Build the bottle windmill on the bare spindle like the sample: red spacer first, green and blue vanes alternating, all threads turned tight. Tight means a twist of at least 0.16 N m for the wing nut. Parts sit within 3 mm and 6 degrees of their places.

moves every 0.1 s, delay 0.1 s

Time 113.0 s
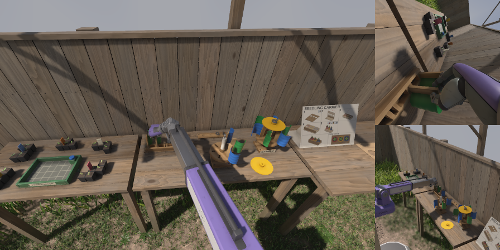C539 R444688449492584554400496492009t515536622i524562623m506558623r491531578l481532571e484642403

Rt500499500i500498500m500501500
Ri500497499m500501500
Ri500495499
hold
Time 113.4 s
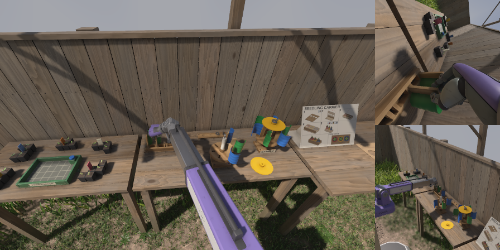C539 R444688449492584554400496492008t515536622i524559622m506559623r491531578l481532571e484642403

Ri500501500
Rt500505499i499504501m500497499r500500499l501500500
Rt501511496i499501500m500494498r500499496l501500497
Rt502517494i498495499m499491497l502499496
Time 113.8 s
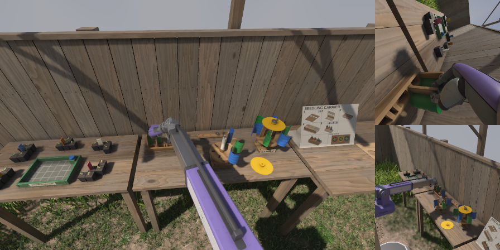C539 R444688449492584554400496492006t515538621i524560622m507558623r491531578l482532570e484642403

Rm499491496r500499496
Rt501513495m499490496r500499496l502500496
Rr500499496l502500496
Ri500496499r500499496
Rr500499496l501499496
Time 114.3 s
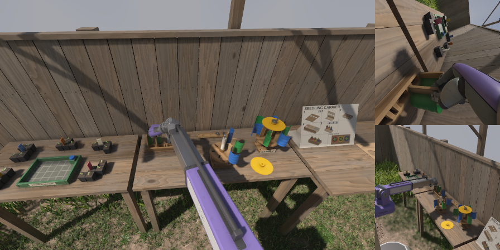C539 R444688449492584554400496492004t515539621i523558622m506557623r492530572l484531563e484642403

hold
Rr500499496l500499496
R501490499r500499496l500500497
R501477499
R505464498501498500500r500500496
R511457496501496500500l500501499
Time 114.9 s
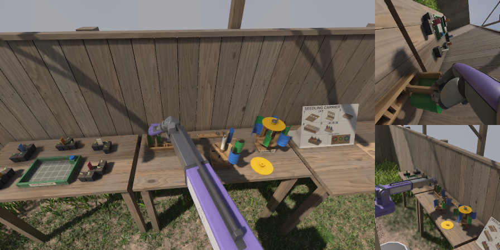C539 R444685449492584554400496492003t515539621i523558622m506557623r492528568l483530558e484639403

R524455494501493500500
R536459490500492500500r500500497
R547465488500491499500
R552471487501491499500
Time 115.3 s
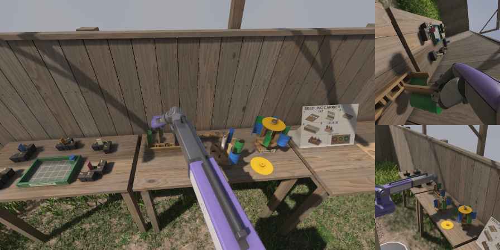C539 R452668446488583554401497483003t515539621i523558622m506557623r492528565l483531557e492625403

R556477486501490499500
R558480486500491500500
R558484487500491500500
R559486487500491499500
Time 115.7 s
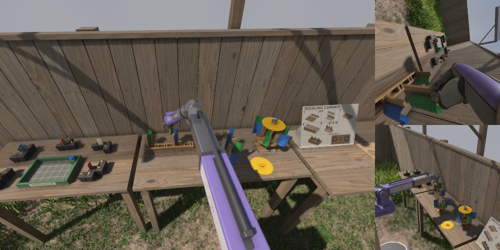C539 R473658441482582554404498471003t515539621i523558622m506557623r492528564l483531557e512616400

R560489488500491499500
R561490489500492499500
R561492489501492499500
R561494489501492499500
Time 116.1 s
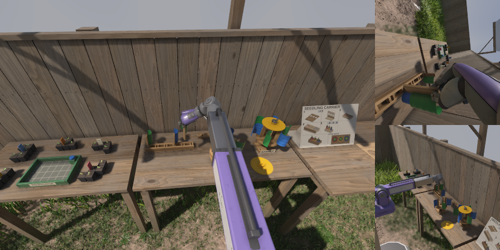C539 R496653436476582552409499460003t515539621i523558622m506557623r492528564l483531557e533612399

R561496490500492499500
R561498492500492499500
R561501493500492499500
R561505494500493499500
